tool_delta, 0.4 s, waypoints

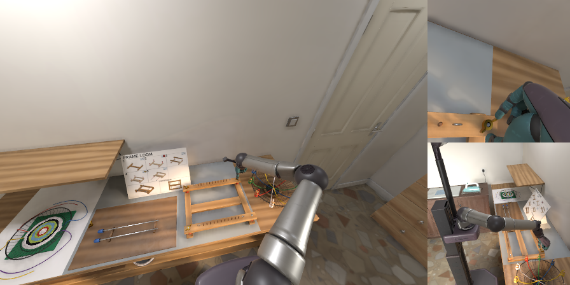R 168 785 654, -4 98 -18, 27 19 94, 13, tips 15 27 124, 15 67 125, 7 43 74, -10 41 66, -21 39 60. Base. Camera 889, 0 60 80, 100 0 0

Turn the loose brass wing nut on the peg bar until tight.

R499506519499502508499t500501500i500500500m500500500r500500500l499500500 B500501500
